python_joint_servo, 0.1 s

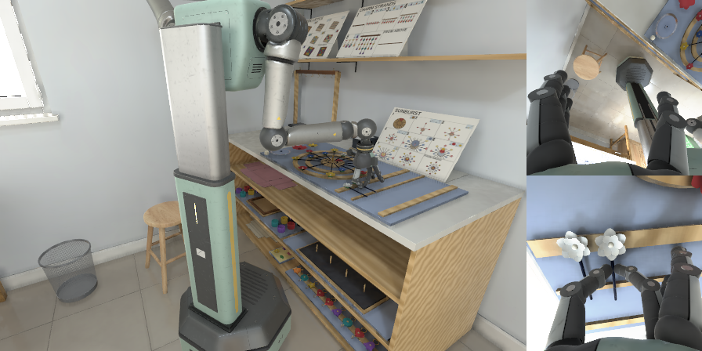R joints -9 -9 42 110 30 -92 -44, 291 -485 838, 9 -6 -99, 87 -47 10, 0, tips 0 -12 144, 23 85 142, 0 6 146, -23 85 142. L joints 161 52 -139 121 -84 39 -127, 412 330 1315, 0 0 -100, 0 -100 0, 126, tips 0 76 145, 23 -74 147, 0 -74 147, -23 -74 147. Torso joints 888. Base. Camera -792 -690 1308, 78 50 -38, 53 -85 -2
right.servo_j([-0.156, -0.149, 0.737, 1.913, 0.517, -1.599, -0.768])
right.gripper.move(0.000)
right.move_thumb(0.000, -0.012, 0.144)
right.move_index(0.023, 0.085, 0.142)
right.move_middle(0.000, 0.006, 0.146)
right.move_ring(-0.023, 0.085, 0.142)
left.servo_j([2.814, 0.903, -2.423, 2.107, -1.460, 0.682, -2.216])
left.gripper.move(0.126)
left.move_thumb(0.000, 0.076, 0.145)
left.move_index(0.023, -0.074, 0.147)
left.move_middle(0.000, -0.074, 0.147)
left.move_ring(-0.023, -0.074, 0.147)
torso.move(0.888)
base.move(0.000, 0.000, 0.000)

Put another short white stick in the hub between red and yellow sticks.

right.servo_j([-0.184, -0.123, 0.696, 1.967, 0.510, -1.655, -0.748])
right.move_thumb(0.000, -0.007, 0.142)
right.move_index(0.023, 0.084, 0.143)
right.move_middle(0.000, -0.003, 0.142)
right.move_ring(-0.023, 0.089, 0.139)
left.servo_j([2.816, 0.905, -2.423, 2.109, -1.460, 0.682, -2.215])
